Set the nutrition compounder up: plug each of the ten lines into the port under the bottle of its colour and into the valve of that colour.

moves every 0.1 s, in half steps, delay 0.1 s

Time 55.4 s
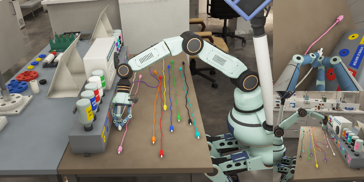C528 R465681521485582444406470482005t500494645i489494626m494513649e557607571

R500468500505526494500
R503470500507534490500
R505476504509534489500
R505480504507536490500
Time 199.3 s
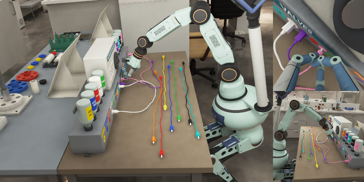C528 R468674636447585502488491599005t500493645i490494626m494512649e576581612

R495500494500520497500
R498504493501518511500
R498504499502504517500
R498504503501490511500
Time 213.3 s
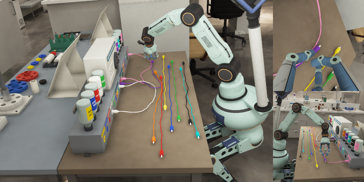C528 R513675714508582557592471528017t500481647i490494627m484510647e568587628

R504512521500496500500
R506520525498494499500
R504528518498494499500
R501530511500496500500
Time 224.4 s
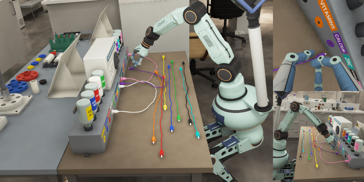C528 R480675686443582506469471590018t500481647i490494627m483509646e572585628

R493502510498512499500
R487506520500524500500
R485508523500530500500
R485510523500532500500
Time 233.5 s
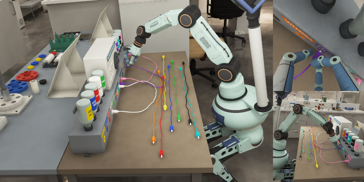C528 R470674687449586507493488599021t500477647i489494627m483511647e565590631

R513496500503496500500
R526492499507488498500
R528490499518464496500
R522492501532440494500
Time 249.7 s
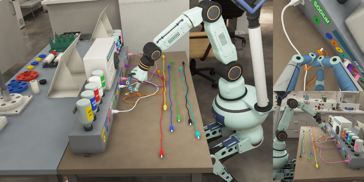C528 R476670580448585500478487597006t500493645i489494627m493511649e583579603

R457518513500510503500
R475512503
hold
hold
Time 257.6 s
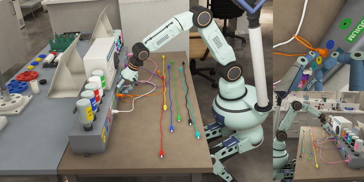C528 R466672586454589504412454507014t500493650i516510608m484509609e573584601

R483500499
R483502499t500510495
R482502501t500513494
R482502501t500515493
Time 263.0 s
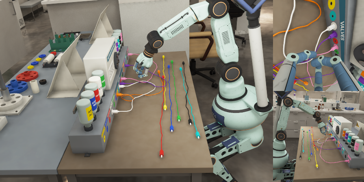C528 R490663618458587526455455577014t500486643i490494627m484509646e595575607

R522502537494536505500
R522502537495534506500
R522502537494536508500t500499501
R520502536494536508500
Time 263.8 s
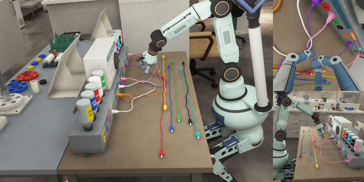C528 R499664635465585539506461592015t500484645i490494627m484509646e599574607

R524504538496536509500t500498501
R521504539497536510500t500498501
R521504539498536509500
R522504540498534509500
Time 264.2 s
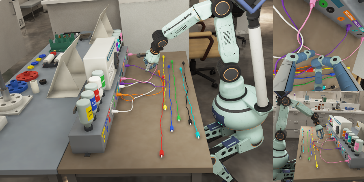C528 R504665643470584545534465588016t500481646i490494627m484509646e600573606

R523506543500534510500
R524506544500536510500
R526506545500536510500
R526508548500536510500
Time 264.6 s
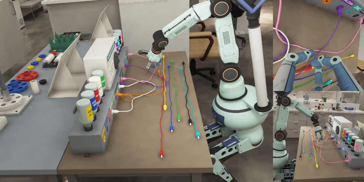C528 R509666653477583551558470576017t500481646i490494627m484509646e599574606

R526510548501536508500
R527516551502534507500
R525522549502532504500
R516532532498522499500
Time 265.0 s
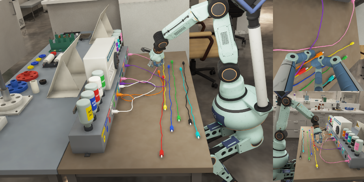C528 R515668662484581556575473560017t500481646i490494627m484509646e597574607

R508538516499510494500
R504526505499504494500
hold
hold
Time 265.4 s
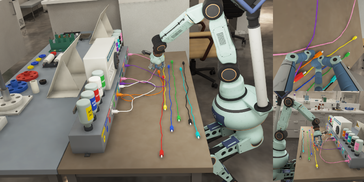C528 R517675667492582557581472552017t500481646i490494627m484509646e591576608

R500500500
R502502501
R507506508500504500500
R513510515500508500500
R520516520501512498500
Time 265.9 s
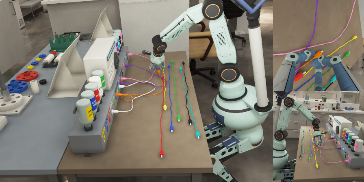C528 R518675667493582557581472551017t500481646i490494627m484509646e591576608

R521520521501514498500
R515526514500512500500
R507526508500508500500
R502520501
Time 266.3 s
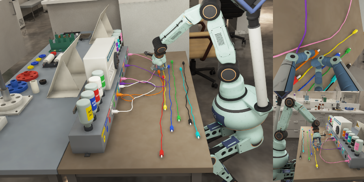C528 R522679671498582557585471544017t500481646i490494627m484509646e588577610

R500516500
hold
hold
R500500500
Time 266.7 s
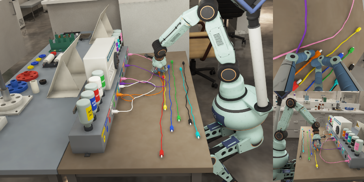C528 R522683672499582558586471542017t500481646i490494627m484509646e585577610

hold
Rt500509500m509495500
Rt500511500m511494499
hold
Rt500510498m512492496
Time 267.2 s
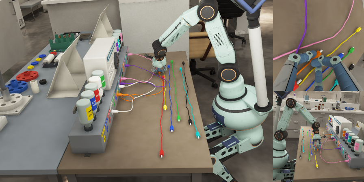C528 R522683672499582558586471542011t500485647i490494627m487508647e585577610

Rt500514496m515487493
Rt500517494
Rt500518491
Rt500518489
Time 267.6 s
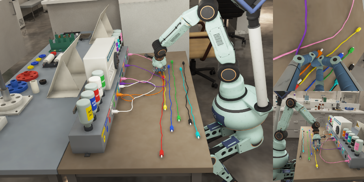C528 R522683672499582558586471542006t500491649i490494627m492510649e585577610

Rt500516488
hold
hold
hold
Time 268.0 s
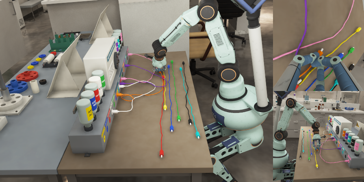C528 R522683672499582558586471542005t500494646i489494627m493512649e585577610

R500488500500500503500
R500474500501498506500
R498462499498494506500
R493454500494490505500
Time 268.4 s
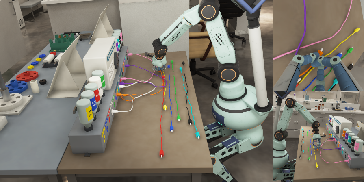C528 R522681672498582558586472542005t500494646i489494626m493512649e588577610

R480456500489482501500
R466462499486474499500
R458474498484468498500
R458482498486468499500
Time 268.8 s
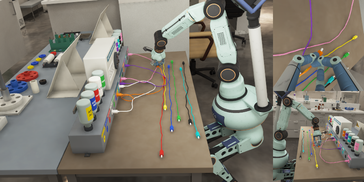C528 R518672671489586550580478555005t500494646i489494626m493512649e593575608

R460490497486466499500
R461494498487466500500
R463496499490466503500
R464498498492464504500
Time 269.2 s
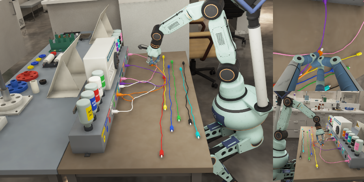C528 R510669670480590538566484573005t500494646i489494626m493513649e591576609

R464498498492464504500
R464500498495466504500
R464500498498464506500
R464500498498464509500
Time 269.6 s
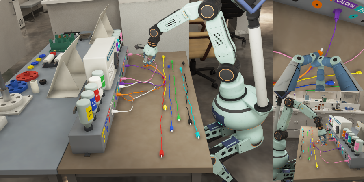C528 R500669669468592525543490590005t500494645i489494626m493513649e587577612

R463500499500466510500
R460502500501466511500
R460504500503466512500
R457506500506466512500
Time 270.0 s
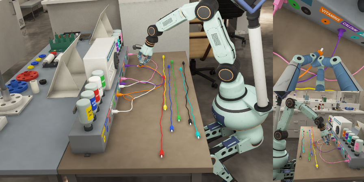C528 R492669669457589515519493598005t500494645i489494626m493513649e584578614

R453512499506468512500
R449518501506470512500
R452520503506478509500
R459518501502486504500
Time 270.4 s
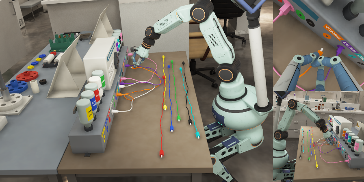C528 R481671668447584507496489599005t500494645i489494626m493513649e578581619

R477512500
hold
R500498500500500503500
hold
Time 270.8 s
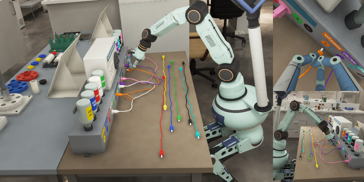C528 R476674669445583504490488599005t500494645i489494626m493513649e574583621

hold
hold
R496500499501502498500
R490500500
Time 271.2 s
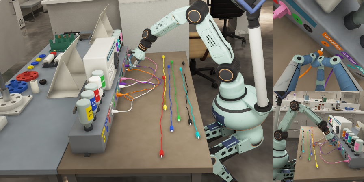C528 R476674669444583504490488599005t500494645i489494626m493513649e574583621

R488500499498504499500
R488500499498504499500
R488500499
R488500499501502498500
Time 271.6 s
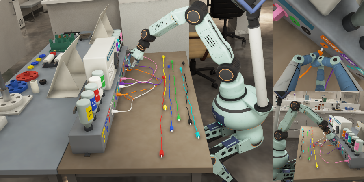C528 R474674669445584506493489599005t500494645i489494626m493513649e573584622

R488500499
R491500498500502503500
R496502499500500510500
R499504502500498513500
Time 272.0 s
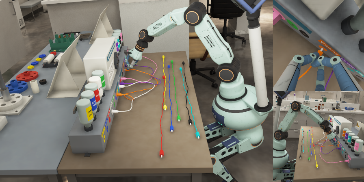C528 R471674668445583507494488599005t500494645i489494626m493513649e571584622

R499502504500492503500
R496496505499486489500
R492494501499496482500
R491496498499512482500
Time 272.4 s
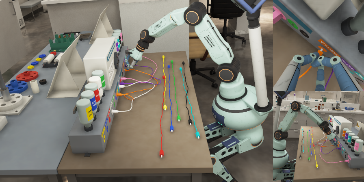C528 R471674669444583503489488599005t500494645i489494626m493512649e571585623

R494498495501520496500
R496502495501518511500
R498504499502504514500
R498504503501490511500
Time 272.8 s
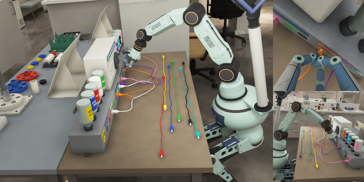C528 R470673668448585509499489599005t500494645i489494626m493512649e570585622

R494502505500490503500
R490500503501496496500
R490500500500500493500
R490500500
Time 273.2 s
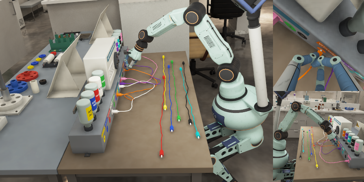C528 R470674669445583507494488599005t500494645i489494626m493512649e570585622

hold
R494502501500500503500
R497502500
R498502499
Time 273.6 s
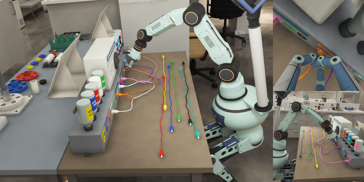C528 R469673669446584507494488599005t500494645i489494626m493512649e570585623

hold
R497502500
hold
hold
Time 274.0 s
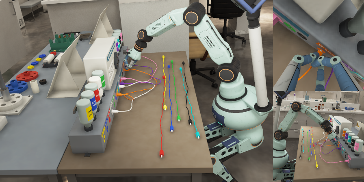C528 R470674669446584507494488599005t500494645i489494626m493512649e570585622

hold
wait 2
Rt500482501m493504501
Rt500487497m488507500
Rt500487497m489507500
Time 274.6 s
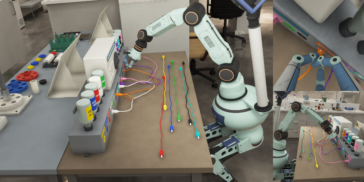C528 R469674669446584507494488599007t500492645i489494627m493512649e570585622

Rt500489500m492503500
Rt500494503m498496499
Rt500498503m500494498
Rt500502502m500495498
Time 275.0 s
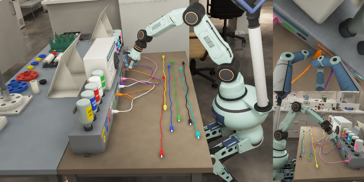C528 R469674669446584507494488599025t500475645i490494627m482516649e570585622

hold
Rm499498499
hold
hold
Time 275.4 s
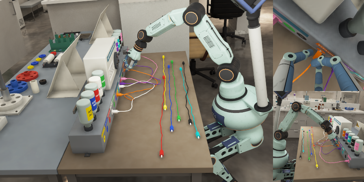C528 R469674669446584507494488599021t500477647i490494627m482511647e570585622

hold
R513496500501496498500
R524492498507486498500
R526490499521464496500
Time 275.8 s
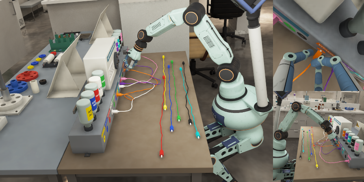C528 R469674669446584507494488599021t500477647i490494627m482511647e571585622

R520492500533442493500
R514494501541426489500
R510496500547416488500
R504500501549412489500
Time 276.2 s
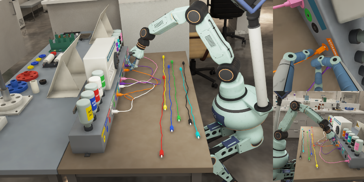C528 R475672668448585504455468584021t500477647i490494627m482510647e573583621

R500500500550410488500
R498500499546420490500
R498500499536434492500
R500500500521462496500
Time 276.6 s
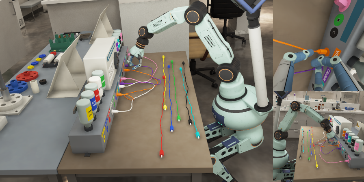C528 R475672669452588503418454533021t500477647i490494627m482510647e572584622

hold
hold
Rt500509501i509505496m503499491
R498502499t500520501i527515482m503499467
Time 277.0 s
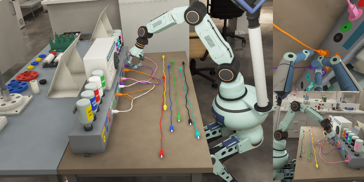C528 R475672668454589504412453507021t500477647i490494627m482510647e572584622

R497506498t500519500m501500465
R495510496
R497508498t500504500m496502493
Rt500504499i503502499m498501497
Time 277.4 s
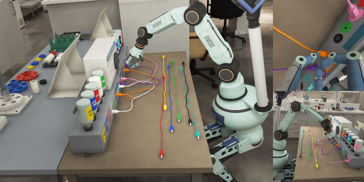C528 R475673668454589504412454507008t500497647i514508609m486509612e571585622

R496502502m499500498
R493500502t500502499
R490500503
R492496501
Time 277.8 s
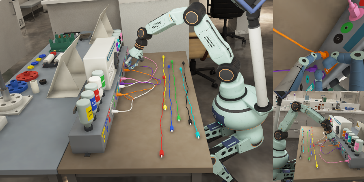C528 R474673668454589504412454507009t500500647i517509608m484509609e570585623

R490496503
R490496503
R486494502t500505498
R483492502
